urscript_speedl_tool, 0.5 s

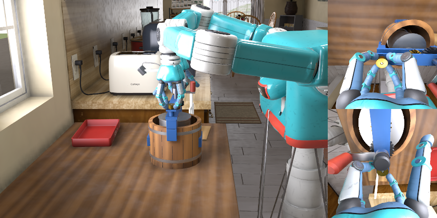R 37 316 1320, 0 100 0, -58 0 81, 31, tips 0 -23 122, 92 0 112, 0 21 122, -92 0 112. L 14 317 1155, 0 100 0, -62 0 78, 28, tips 0 21 122, 20 0 121, 0 -20 122, -21 0 122. Base. Camera 534, -1 28 96, 100 3 0

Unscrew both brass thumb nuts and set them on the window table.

speedl(in_tool([0.001, 0.000, -0.001, 0.00, 0.00, 0.00]), a=5) # right
rq_move(239) # right
set_thumb([0.000, 0.018, -0.004]) # right
set_index([-0.002, 0.000, 0.003]) # right
set_middle([0.000, -0.023, -0.006]) # right
set_ring([0.002, 0.000, 0.002]) # right
speedl(in_tool([-0.001, -0.001, -0.001, 0.00, 0.00, 0.00]), a=5) # left
rq_move(241) # left
set_thumb([0.000, -0.014, -0.007]) # left
set_index([-0.021, 0.000, -0.011]) # left
set_middle([0.000, 0.021, -0.011]) # left
set_ring([0.021, 0.000, -0.011]) # left
set_base([0.000, 0.000, 0.000])
